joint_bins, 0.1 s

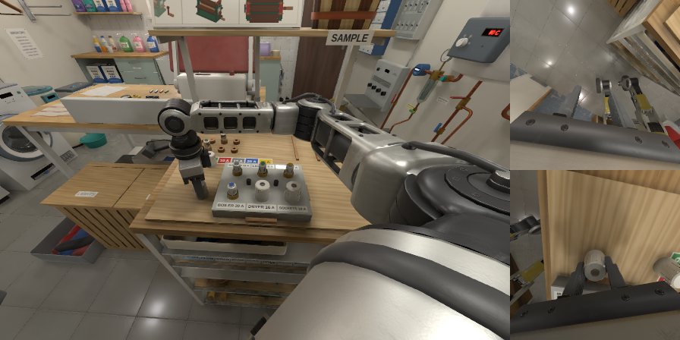R joints 80 37 -80 98 82 -95 -9, 457 -147 44, 0 0 -100, 93 -36 0, 36. L joints 116 53 -104 121 -73 88 -132, 363 191 143, 0 0 -100, -32 -95 0, 50. Torso joints 409. Base. Head -40 41. Camera 104 -54 400, 57 -48 -66, -64 -76 0

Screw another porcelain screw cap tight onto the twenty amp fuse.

130 128 129 129 130 126 113 70 128 128 128 128 128 128 128 117 128 128 128 128 128 128
